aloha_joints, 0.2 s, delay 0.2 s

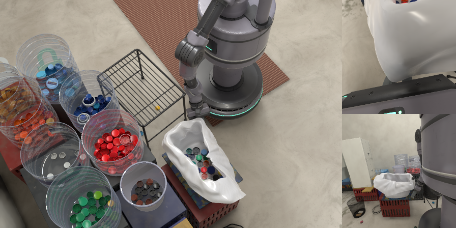R joints -17 114 77 127 42 -28, 322 200 300, 13 46 -88, 96 -28 0, 14. Torso joints 20. Camera 875 903 2199, -22 -41 -89, -83 56 -5
[-0.302, 1.997, 1.347, 2.209, 0.735, -0.480, 0.12, 0.020]

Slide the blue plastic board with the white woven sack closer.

[-0.216, 2.019, 1.417, 2.218, 0.791, -0.620, 0.13, 0.020]
